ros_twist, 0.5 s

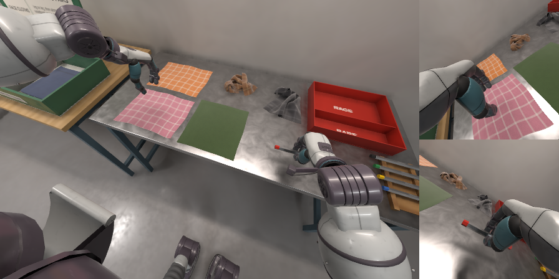R 573 -170 85, 29 2 -96, 95 5 29, 9, tips 22 43 153, 31 72 155, 6 73 155. L 567 467 193, -1 0 -100, -100 0 1, 50, tips 21 -23 153, 30 -93 155, 6 -93 154. Base. Head 24 57. Camera 197 28 584, 49 22 -84, 41 -91 0

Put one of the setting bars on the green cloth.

right_twist: {linear: {x: 0.012, y: 0.185, z: -0.006}, angular: {x: 0.00, y: 0.00, z: -0.02}}
right_gripper: {position: 0.000}
right_thumb: {thumb_x: 0.000, thumb_y: 0.000, thumb_z: 0.000}
right_index: {index_x: 0.000, index_y: 0.000, index_z: 0.000}
right_middle: {middle_x: 0.000, middle_y: 0.000, middle_z: 0.000}
left_twist: {linear: {x: 0.000, y: 0.000, z: 0.000}, angular: {x: 0.00, y: 0.00, z: 0.00}}
left_gripper: {position: 0.050}
left_thumb: {thumb_x: 0.000, thumb_y: 0.000, thumb_z: 0.000}
left_index: {index_x: 0.000, index_y: 0.000, index_z: 0.000}
left_middle: {middle_x: 0.000, middle_y: 0.000, middle_z: 0.000}
cmd_vel: {linear: {x: 0.000, y: 0.000}, angular: {z: 0.000}}
head: {pan: 0.00, tilt: 0.00}
